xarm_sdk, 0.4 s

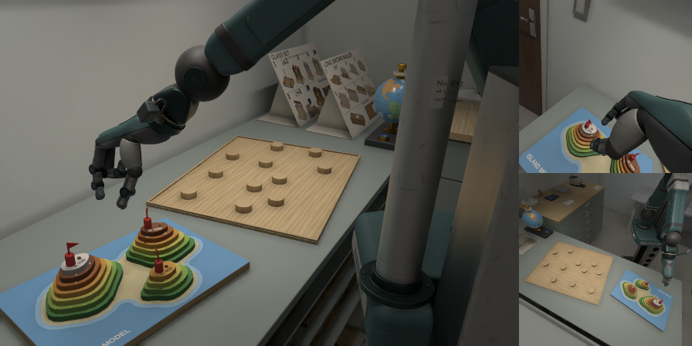R 66 582 224, -28 16 -95, 43 90 3, 18, tips 16 24 124, 16 70 125, 6 44 67. Base. Camera -528 307 541, 91 7 -40, 9 -100 3
arm.set_servo_cartesian([66.0, 581.7, 224.0, 178.4, -18.5, 154.9])
arm.set_gripper_position(158)
arm.move_thumb(15.6, 23.8, 124.4)
arm.move_index(15.6, 69.8, 125.3)
arm.move_middle(6.3, 43.5, 67.2)
base.move(0.0, 0.0, 0.0)

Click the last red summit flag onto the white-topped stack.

arm.set_servo_cartesian([65.0, 540.5, 257.3, 178.8, -18.2, 154.8])
arm.set_gripper_position(185)
arm.move_thumb(15.7, 22.3, 124.5)
arm.move_index(15.5, 72.3, 125.4)
arm.move_middle(6.3, 43.7, 74.2)
base.move(0.1, 0.0, 0.0)
